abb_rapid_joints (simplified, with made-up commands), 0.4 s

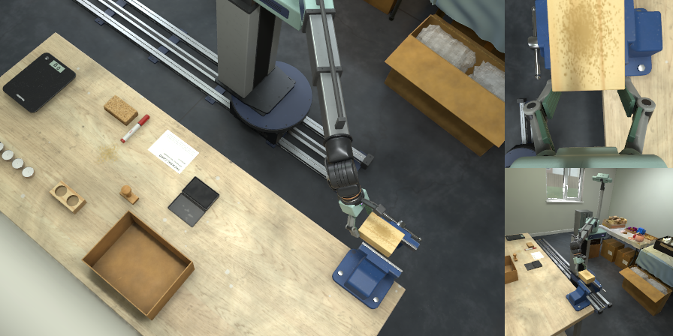R joints 47 92 197 197 26 -69 -52, 762 -622 1035, 56 0 -83, 1 -100 0, 75. Torso joints 708. Camera 725 -1216 2418, -22 34 -91, 77 63 5
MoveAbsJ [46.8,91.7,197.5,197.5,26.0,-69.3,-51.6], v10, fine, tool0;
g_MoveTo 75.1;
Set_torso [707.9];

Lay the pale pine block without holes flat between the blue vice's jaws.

MoveAbsJ [46.2,91.5,201.3,201.3,26.6,-69.1,-52.4], v40, fine, tool0;
g_MoveTo 65.5;
